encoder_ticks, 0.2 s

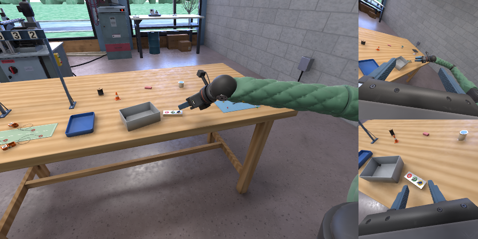R joints 77 81 -78 130 -123 46 41, 707 -358 75, 74 29 -61, 36 -93 0, 50. L joints 40 42 -3 134 -84 63 17, 594 181 328, 37 -92 -11, -86 -38 34, 110. Torso joints 472. Camera 137 -41 449, 73 -37 -57, -45 -89 0
2921,2965,1165,3527,644,2574,2511,50,2502,2529,2010,3570,1096,2760,2243,110,472

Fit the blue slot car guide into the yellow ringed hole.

2947,2966,1174,3527,741,2647,2452,50,2502,2529,2010,3570,1095,2760,2243,110,472
